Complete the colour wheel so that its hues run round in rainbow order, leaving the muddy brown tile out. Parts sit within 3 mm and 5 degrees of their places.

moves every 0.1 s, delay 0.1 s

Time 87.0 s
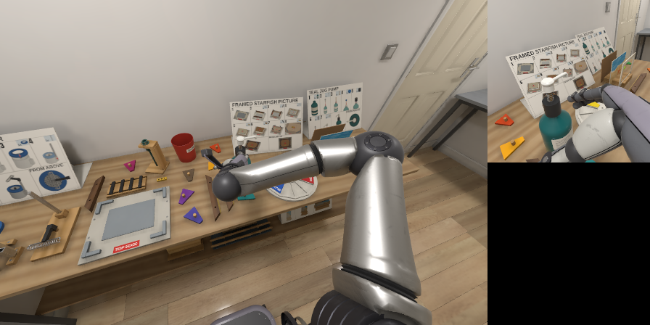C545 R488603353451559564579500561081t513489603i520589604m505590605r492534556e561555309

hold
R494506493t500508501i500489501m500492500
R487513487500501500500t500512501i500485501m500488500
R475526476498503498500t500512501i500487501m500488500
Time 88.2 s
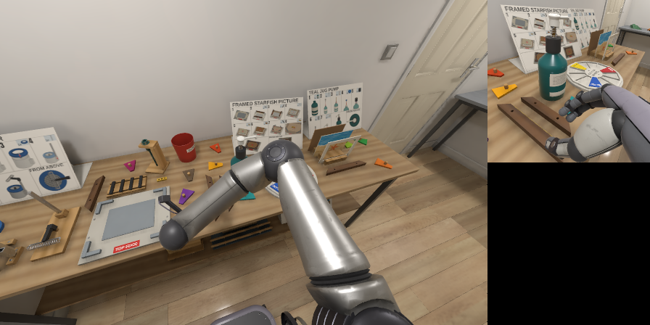C545 R463632329466575557585500552030t513518605i520560606m505562605r492534556e517563312

R463548462496504498500t501513497i500493498m500493498r500500498
R471541469499503500500t500501500i500501500m500499500r500499500
R479532477
R489519487501501501500i500504501r500500501
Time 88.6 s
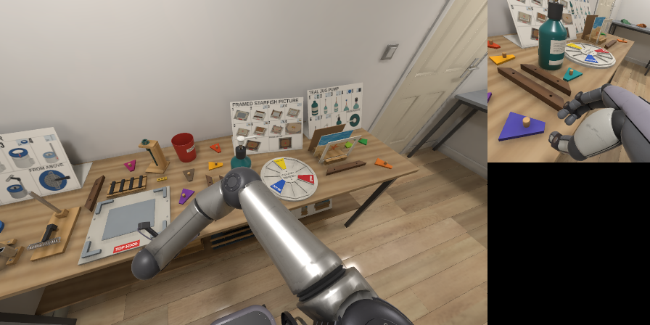C545 R450650316472579554588500547017t513526603i520554604m505556604r492534555e499577304

hold
hold
hold
hold
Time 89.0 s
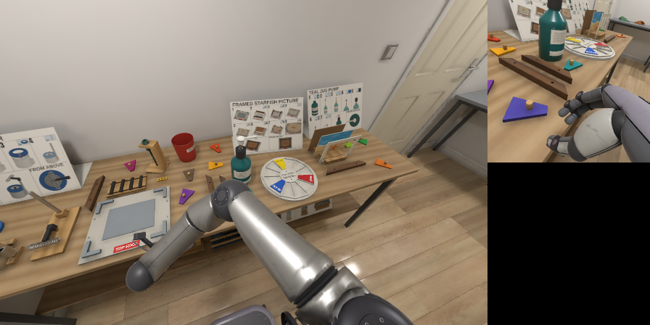C545 R448654312471578555589500546025t513520604i520558605m505558605r492534556e495581301

hold
R501500500
R501500501
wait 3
R501502514
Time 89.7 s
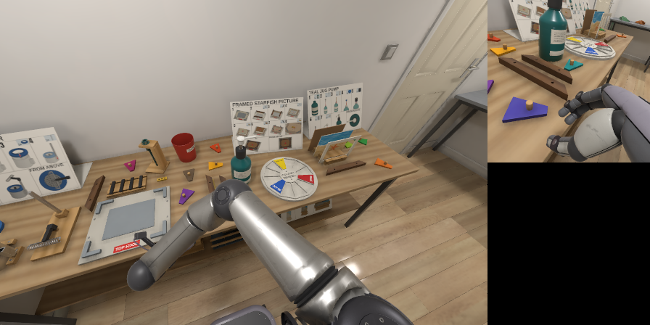C545 R448655313471578555589500546025t513520604i520558605m505558605r492534556e495581301

R502504529
R503507542
R503508545
R503510542
